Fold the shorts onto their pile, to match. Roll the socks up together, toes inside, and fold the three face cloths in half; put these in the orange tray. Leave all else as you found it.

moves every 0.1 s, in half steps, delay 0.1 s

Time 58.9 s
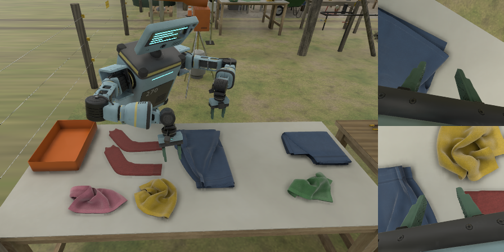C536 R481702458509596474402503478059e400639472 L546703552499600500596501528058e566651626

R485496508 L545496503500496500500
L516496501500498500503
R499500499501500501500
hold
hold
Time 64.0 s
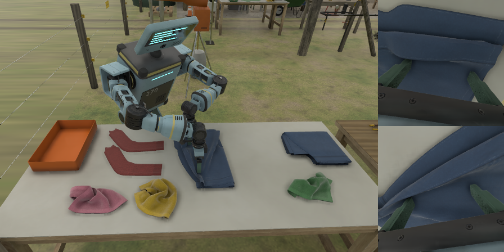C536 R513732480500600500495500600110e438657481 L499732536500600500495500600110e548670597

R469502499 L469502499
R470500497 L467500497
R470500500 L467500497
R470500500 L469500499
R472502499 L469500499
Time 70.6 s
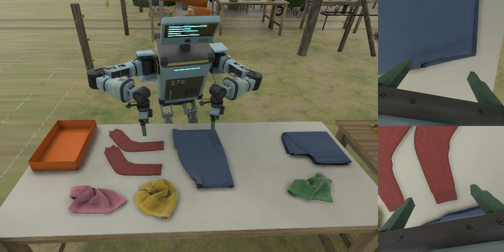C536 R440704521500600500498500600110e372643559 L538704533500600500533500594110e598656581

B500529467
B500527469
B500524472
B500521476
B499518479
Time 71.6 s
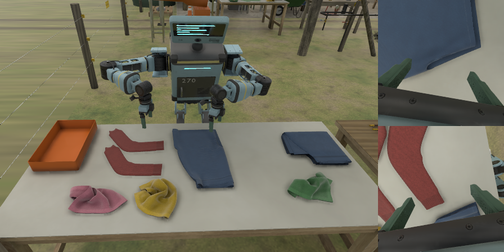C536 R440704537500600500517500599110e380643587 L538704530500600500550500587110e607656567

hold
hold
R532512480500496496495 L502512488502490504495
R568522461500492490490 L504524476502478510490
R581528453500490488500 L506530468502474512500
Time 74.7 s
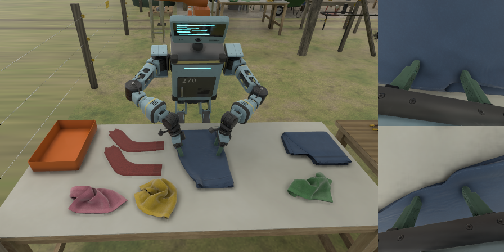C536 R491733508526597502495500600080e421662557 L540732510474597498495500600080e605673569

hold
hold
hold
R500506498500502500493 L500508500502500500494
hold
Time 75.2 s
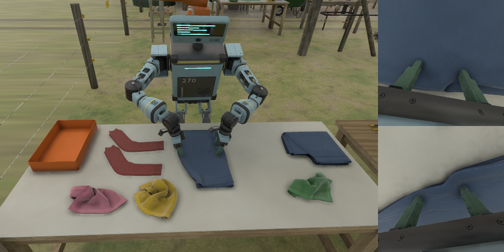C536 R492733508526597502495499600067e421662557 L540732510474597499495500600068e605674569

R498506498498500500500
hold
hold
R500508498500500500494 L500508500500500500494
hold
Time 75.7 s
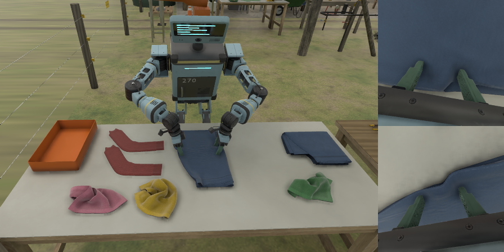C536 R492733508526597502495500600061e421662557 L540732510474597498495500600062e605674569

hold
R500506498500500500494 L500508500502500500493
hold
hold
R498506498498500500494 L500508500500500500494
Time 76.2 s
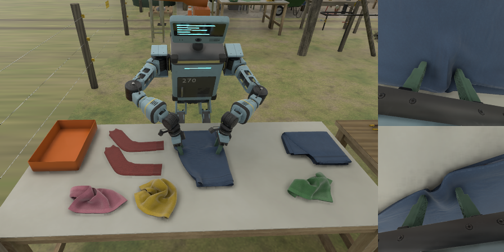C536 R492733508526596502495499600056e421662557 L540732510474597499495500600055e605674569

hold
hold
R498508498500500500493 L500508502502500500494
hold
hold
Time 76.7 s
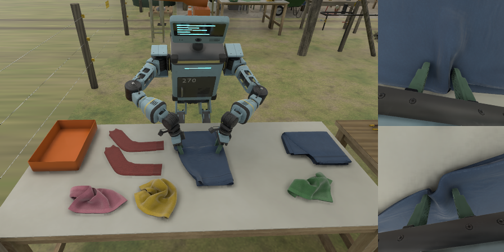C536 R492733508527596502495500600043e420662557 L540732510474597499495500600044e605674569

R500508500500500502494 L500508500500500500493
hold
hold
R498506498500500500494 L502508500502500500494
hold
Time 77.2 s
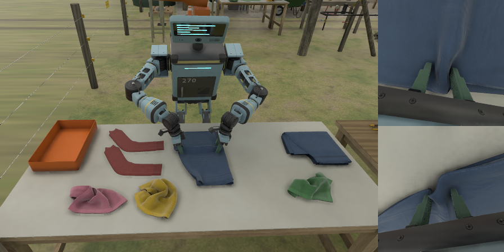C536 R492733508526597502495500600032e421662557 L540732510474596498495500600032e605674570

hold
R500508500500500500493 L500508502500500498493
hold
hold
hold
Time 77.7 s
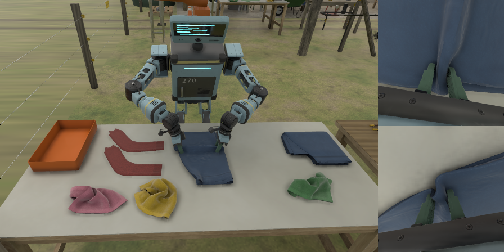C536 R492733508526596502495500600025e421662557 L540732510474597498495501600026e605674569

R498506498500500500494 L502508500502500500494
hold
hold
hold
R498508500500500502490 L500508500502500500490
R498508500500500502490 L500508500502500500490
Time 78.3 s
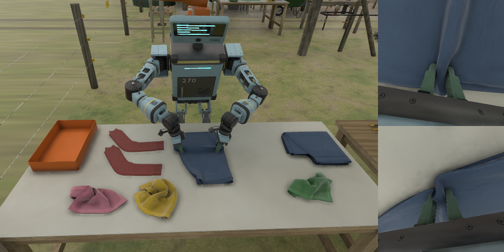C536 R492733508526596502495500600013e421662557 L540732510474597498495500600014e605674569

R500508500500500500494 L500510502500500500494
R500508500500500500494 L500510502500500500494
R498508500500500500495
hold
hold
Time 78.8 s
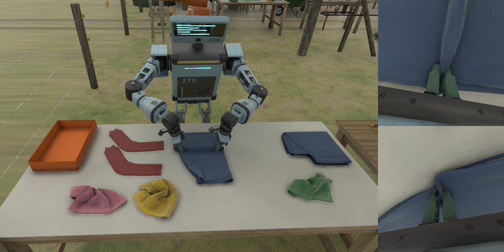C536 R492733508526596501495500600008e420662557 L540732510474596498495501600008e605674570

hold
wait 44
R498488500e498486498 L502490502
R498468500 L502472502
R500454498 L500458500
R500454502 L500454500
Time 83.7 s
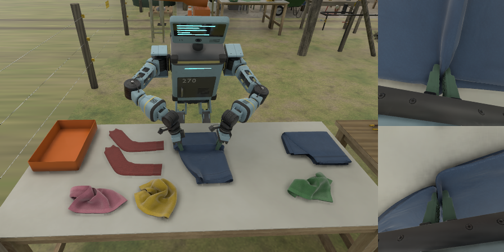C536 R491729508526596501495500600007e420659557 L540728510474597498495500600008e606672569

R500452500 L500454498
R500454500 L500456500
R500454500 L500456500
R500456502 L500454500
R500454500 L500456500
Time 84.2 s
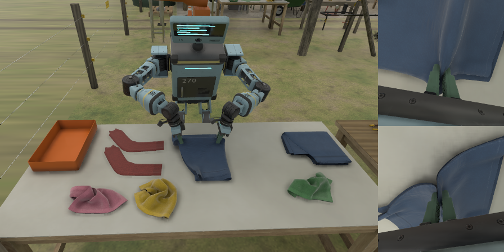C536 R491715508526597501495500600007e418652557 L540715510474597498495500600008e607665568

R500458500 L500460500
R500474500 L500476500
hold
hold
hold
hold
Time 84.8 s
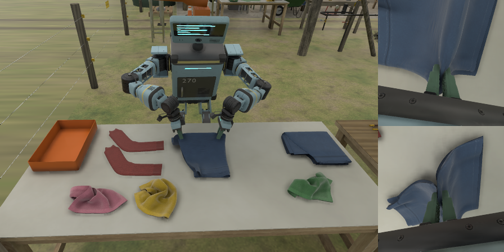C536 R491709508526597501495500600007e418650557 L540709510474597499495500600008e607663567

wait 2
R500476498498500500500 L500476498498500500500
R500452494496500500500 L500452494496500500500
R500440492494500500500 L500440492494500500500
R500444492494500500500e496466504 L500442492494500498500
R500442490494500500500 L500442492494500498500
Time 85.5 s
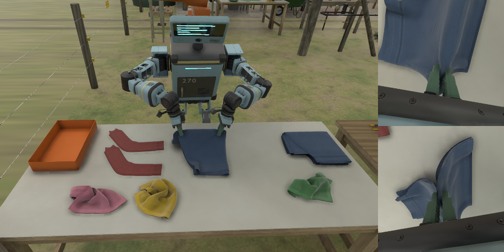C536 R492701507526597499495503600007e417646557 L540701509474597496495503600008e607659567

R500442492494500500500 L500442492494502500500
R500444494494500498500 L502444492494502500500
R500442492494500498500 L502444490494500500500
R500440484492500500500 L500440482492500500500
R502440476488500500500 L502440476488500500500
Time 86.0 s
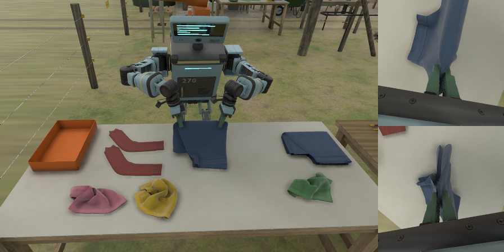C536 R492685504527596493495509600007e417638558 L540685507475596490495509600008e607651566

R502440472486500500500 L502440474486500498500
R502440474486500500500 L502438474486500498500
R502438474486500498500 L502438472486500500500
R500438474486500498500 L502438472486500500500
R502438474484500500500 L502438474486500498500
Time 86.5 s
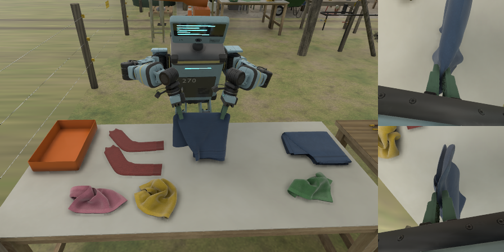C536 R492667497527594481495522598007e421629558 L541667499475594478495522598008e603640565

R502438472484500500500 L502438474486500498500
R502438474486500498500 L502438474486500500500
R500442476488500498500 L502442474486500500500
R500464484492500500500e508476506 L500464484490500500500
Re502488504
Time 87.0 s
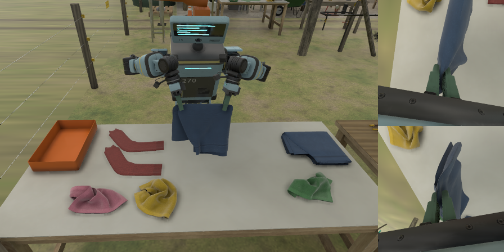C536 R492652490528591470495533594007e424624558 L541652492476591467496533594008e599633565

R500500500498500500500
hold
hold
hold
hold
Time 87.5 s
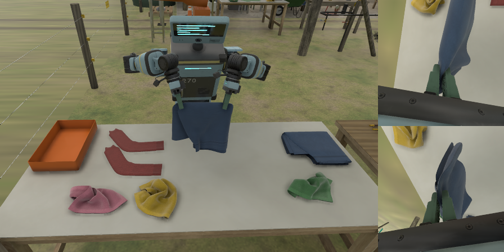C536 R492650489528591468495534594007e424622559 L541650492476591466496534594008e599632565

hold
hold
hold
hold
hold
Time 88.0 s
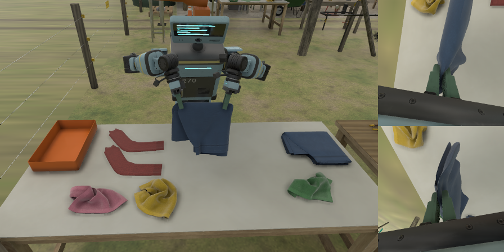C536 R492650489528591468495534594007e424623559 L541650492476591466496534594008e599632565

hold
hold
hold
hold
hold
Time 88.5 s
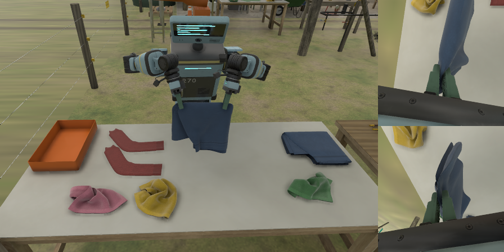C536 R492650489528591468495534594007e424623559 L541650492476591466496534594008e599632565

hold
hold
hold
hold
hold
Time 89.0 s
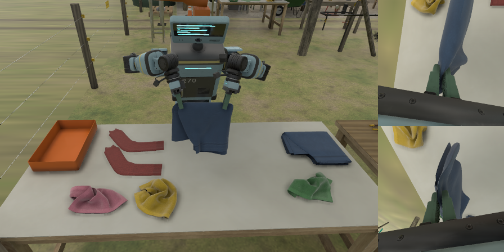C536 R492650489528591468495534594007e424623559 L541650492476591466496534594008e599632565

hold
hold
hold
hold
hold
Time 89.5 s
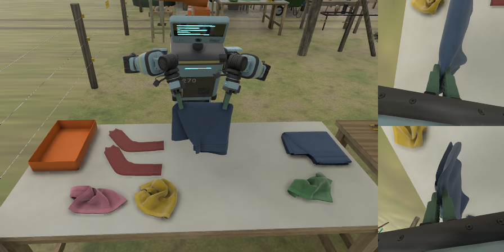C536 R492650489528591468495534594007e424623559 L541650492476591466496534594008e599632565

hold
hold
hold
hold
hold
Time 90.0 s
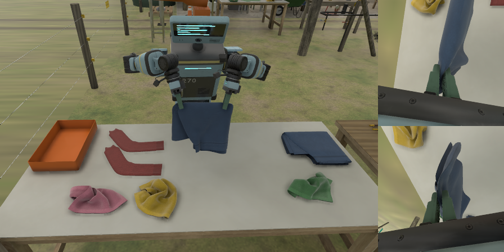C536 R492650489528591468495534594007e424623559 L541650492476591466496534594008e599632565

hold
hold
hold
hold
hold
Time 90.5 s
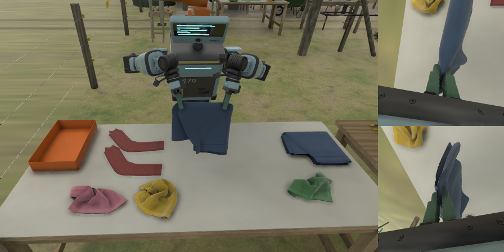C536 R492650489528591468495534594007e424623559 L541650492476591466496534594008e599632565

hold
hold
hold
hold
hold
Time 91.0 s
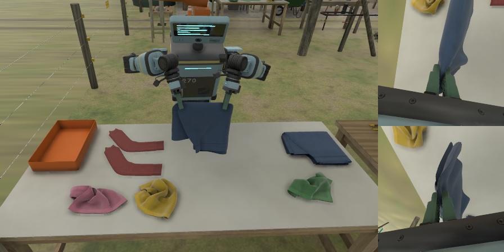C536 R492650489528591468495534594007e424623559 L541650492476591466496534594008e599632565

hold
hold
hold
hold
hold
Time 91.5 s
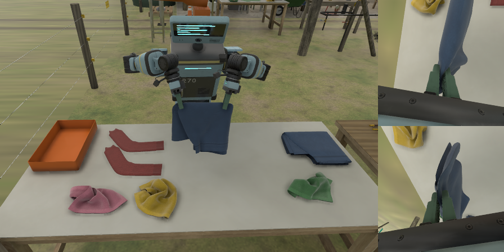C536 R492650489528591468495534594007e424623559 L541650492476591466496534594008e599632565

hold
hold
hold
hold
hold
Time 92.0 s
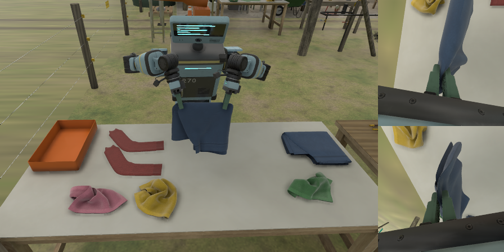C536 R492650489528591468495534594007e424623559 L541650492476591466496534594008e599632565

hold
hold
hold
hold
hold
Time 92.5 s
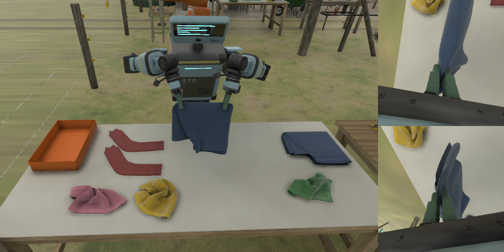C536 R492650489528591468495534594007e424623559 L541650492476591466496534594008e599632565

hold
hold
hold
hold
hold
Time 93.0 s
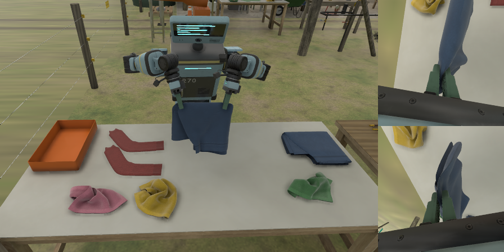C536 R492650489528591468495534594007e424623559 L541650492476591466496534594008e599632565

hold
hold
hold
hold
hold
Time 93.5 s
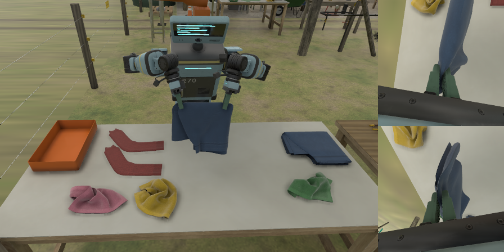C536 R492650489528591468495534594007e424623559 L541650492476591466496534594008e599632565

hold
hold
hold
hold
B500501500
B500502500
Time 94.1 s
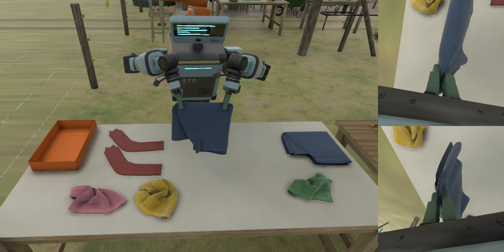C536 R492650489528591468495534594007e424623559 L541650492476591466496534594008e599632565

B500504500
B500507500
B499509500
B499510500
B499512500
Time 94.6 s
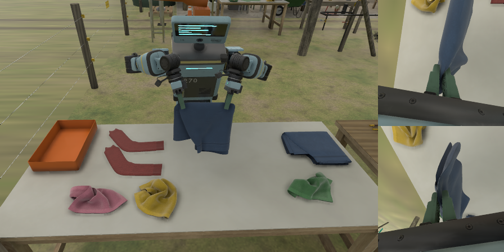C536 R496650490528591468495534594007e428623559 L544650492476591466496534594008e603632565

B499515500
B499517500
B499518500
B499520500
B498522500
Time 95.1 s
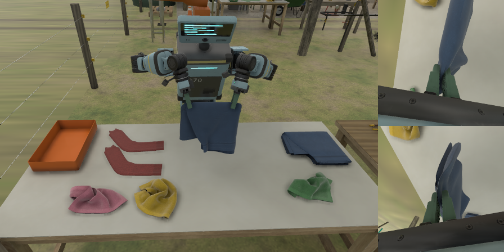C536 R503650491528591468495534594007e435623560 L552650493476591466496534594008e610632566

B498524500
B498526500
B498527500
B498528500
B498530500
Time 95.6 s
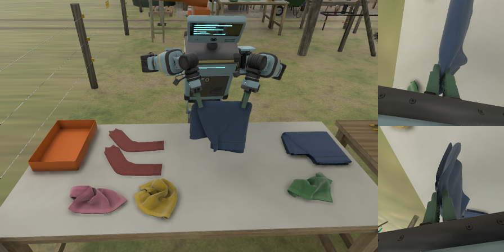C536 R517650493528591468495534594007e448623562 L565650495476591466496534594008e624632569

B498531500
B498533500
B498534500
B498535499
B498536499
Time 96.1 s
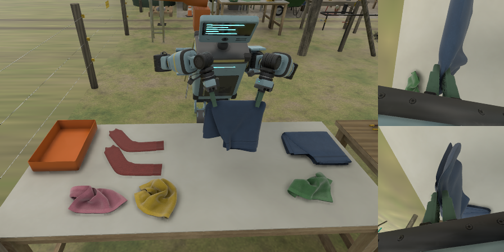C536 R536650496528591468495534594007e470623565 L584650498476591466496534594008e645632571

B498536500
B497537500
B497539500
B497539500
B498539500
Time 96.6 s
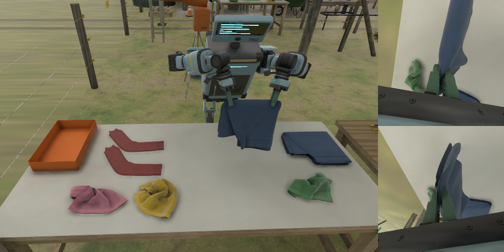C536 R554650498528591468495534594007e486623568 L602650500476591466496534594008e661632574

B498540500
B497540500
B497540500
B497540500
B497540500
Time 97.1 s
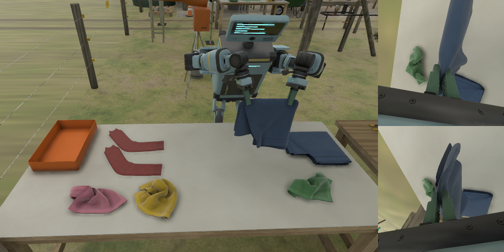C536 R576650501527591468495534594007e508623571 L624650504476591466496534594008e683632577

B497540500
B498540500
B498539500
B497538500
B497538500
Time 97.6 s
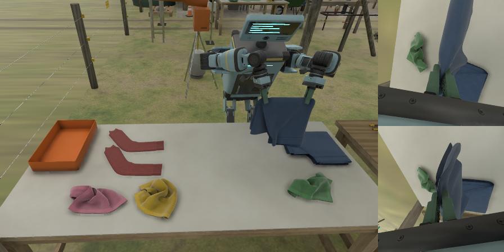C536 R600650505527591468495534594007e534623575 L648650507475591466496534594008e709632581

B498538500
B498536500
B498535500
B497534500
B497533500
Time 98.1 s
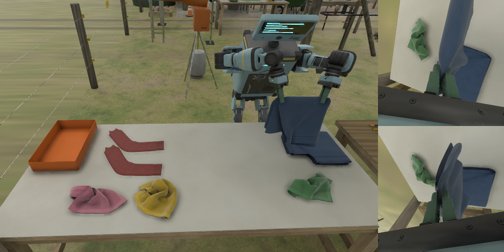C536 R620651507528591468495534594007e553623577 L668650510476591466496534594008e729632583

B498532500
B498531500
B498530500
B498528500
B499526500
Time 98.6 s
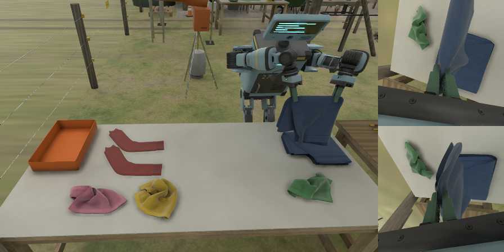C536 R637650510527591468495534594007e570623580 L685650512476591466496534594008e746632586

B499524500
B498523500
B498522500
B499520500
B499517500
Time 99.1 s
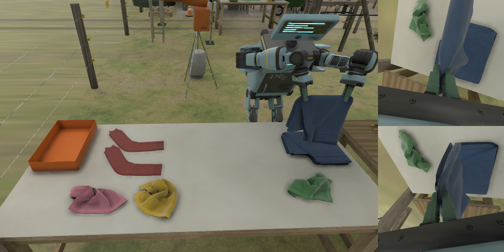C536 R649650512527591468495534594007e580623581 L697650514476591466496534594008e756632587

B499515500
B499514499
B499512499
B499510500
B500507501
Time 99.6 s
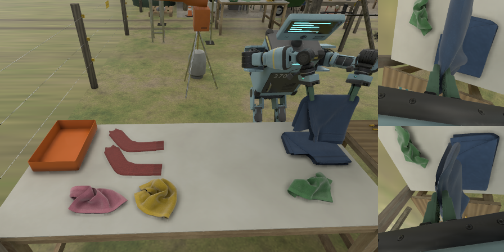C536 R657650513527591468496534594007e588623583 L705650515475591466496534594008e764632588

B500505500
B500503500
hold
hold
hold
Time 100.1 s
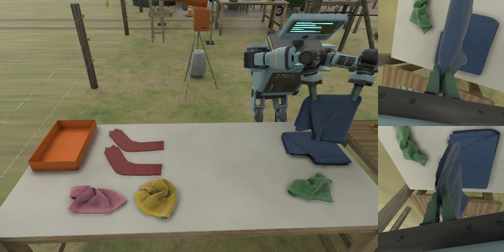C536 R659650513527591468495534594007e591623583 L708650515475591466496534594008e766632589

hold
hold
hold
hold
hold
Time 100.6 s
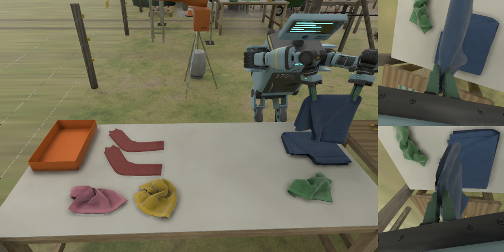C536 R659650513527591468495534594007e591623583 L708650515476591466496534594008e766632589

hold
hold
hold
hold
hold
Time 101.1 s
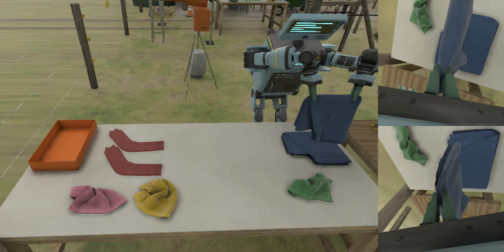C536 R659650513528591468495534594007e591623583 L708650515476591466496534594008e766632589

R502508478494500500500 L502508478494500500500
R503516456488500500500 L503516456488500500500
R503520446486500500500 L505520448486500498500
R501516446486500498500 L503518448486500498500
R501516448486500498500 L503518450486500500500
